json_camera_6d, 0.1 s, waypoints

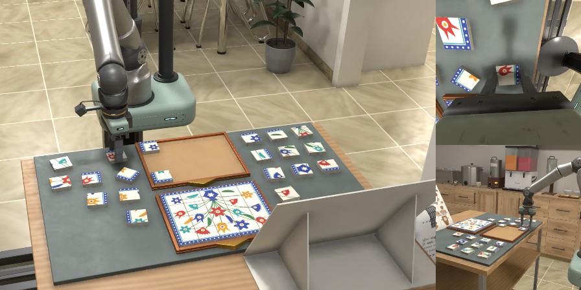R -277 20 1875, -4 84 54, -38 -51 77, 48. Base. Camera 1069, 5 -84 -54
{"arm": {"position": [-0.277, 0.020, 1.875], "rotation": [-0.924, 0.171, -0.342, -0.380, -0.514, 0.769], "gripper": 0.048}, "base": [0.000, 0.000, 0.000]}

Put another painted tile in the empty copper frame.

{"arm": {"position": [-0.276, 0.010, 1.868], "rotation": [-0.928, 0.165, -0.333, -0.370, -0.512, 0.775], "gripper": 0.038}, "base": [0.000, 0.000, 0.000]}
